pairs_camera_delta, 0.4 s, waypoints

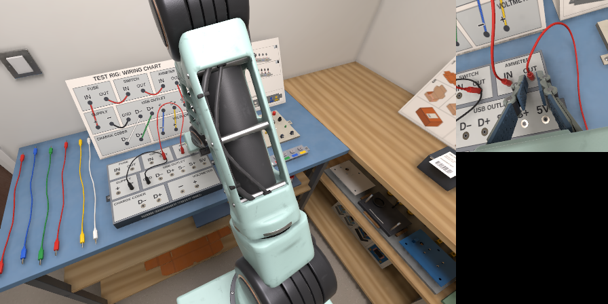R -121 -19 844, -23 13 96, 91 -31 27, 21. Base. Camera 683, 0 -66 -75

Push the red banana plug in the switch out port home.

position x=+2 y=-6 z=-14 rotation rx=-0.1 ry=+0.0 rz=+0.0 | base forward=+0 left=+0 turn_left=+0.0
